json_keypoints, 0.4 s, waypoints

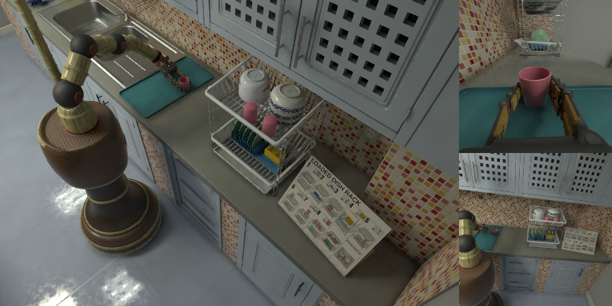R 605 275 42, 43 -88 -20, -90 -44 2, 59. Base. Camera 368 -1328 1424, 19 58 -79, 95 -31 0
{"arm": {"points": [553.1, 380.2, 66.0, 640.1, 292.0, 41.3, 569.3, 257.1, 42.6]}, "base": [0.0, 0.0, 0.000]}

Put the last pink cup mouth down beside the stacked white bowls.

{"arm": {"points": [552.6, 381.3, 67.9, 635.8, 291.3, 43.3, 572.8, 260.2, 44.5]}, "base": [-0.1, 0.2, 0.000]}
